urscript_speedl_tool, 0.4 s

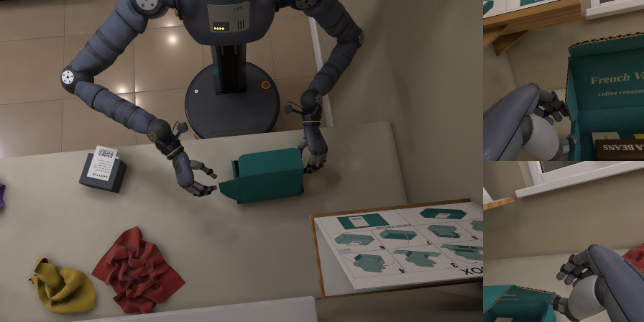R -88 1086 206, 78 60 -18, -7 -20 -98, 23, tips 15 28 124, 21 66 126, 4 66 125, -12 67 122, -27 69 109. L 207 1180 280, -30 72 -62, -44 47 76, 29, tips 16 -27 123, 21 -71 125, 4 -70 125, -12 -71 121, -27 -73 109. Base. Camera 1279, 0 97 24, 100 0 0

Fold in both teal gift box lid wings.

speedl(in_tool([0.001, 0.001, 0.001, 0.00, 0.00, 0.00]), a=5) # right
rq_move(190) # right
set_thumb([0.000, 0.000, 0.000]) # right
set_index([0.000, 0.000, 0.000]) # right
set_middle([0.000, 0.000, 0.000]) # right
set_ring([0.000, 0.000, 0.000]) # right
set_little([0.000, 0.000, 0.000]) # right
speedl(in_tool([0.006, 0.008, 0.019, -0.24, 0.00, 0.56]), a=5) # left
rq_move(164) # left
set_thumb([-0.002, 0.008, 0.002]) # left
set_index([0.000, 0.000, 0.000]) # left
set_middle([0.000, 0.000, 0.000]) # left
set_ring([0.000, 0.000, 0.000]) # left
set_little([0.000, 0.000, 0.000]) # left
set_base([0.000, 0.000, 0.000])
